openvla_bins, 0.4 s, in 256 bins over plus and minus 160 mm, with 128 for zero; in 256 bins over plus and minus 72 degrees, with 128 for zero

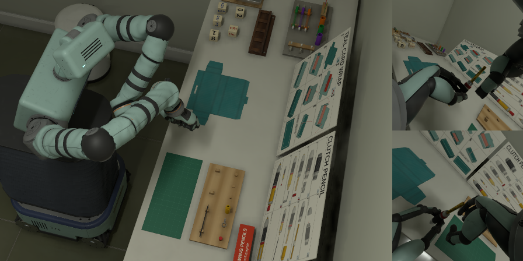R -42 -15 1949, -23 43 87, 94 33 9, 16, tips 14 20 90, 14 59 91, 6 37 63. L -49 -34 1982, 74 67 -9, -63 65 -43, 10, tips 13 -27 105, 18 -50 105, 3 -50 105. Base. Camera 1777, 2 -53 -84

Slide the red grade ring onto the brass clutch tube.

125 137 123 128 128 128 50 128 128 128 128 128 128 128 128 128 128 128 128 128 128 128 0 128 128 128 128 128 128 128 128 128 128 128 128
